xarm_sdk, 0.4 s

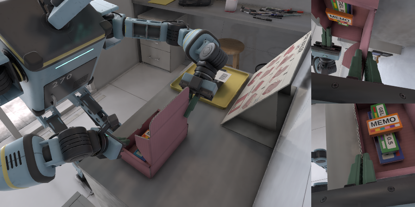R 495 -97 818, 0 71 -70, 100 -2 -1, 3. L 629 58 903, -1 -81 -59, 100 -1 -1, 7. Base. Camera 851 -364 1372, -47 58 -67, 80 60 -4
right.set_servo_cartesian([494.7, -96.5, 817.6, -179.2, -45.2, 88.5])
right.set_gripper_position(19)
left.set_servo_cartesian([629.0, 57.8, 903.4, -178.7, 54.1, 90.6])
left.set_gripper_position(57)
base.move(0.0, 0.0, 0.0)

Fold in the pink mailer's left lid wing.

right.set_servo_cartesian([494.8, -95.5, 817.6, -179.1, -45.2, 89.0])
right.set_gripper_position(182)
left.set_servo_cartesian([629.1, 57.2, 903.7, -178.8, 54.2, 90.9])
left.set_gripper_position(56)
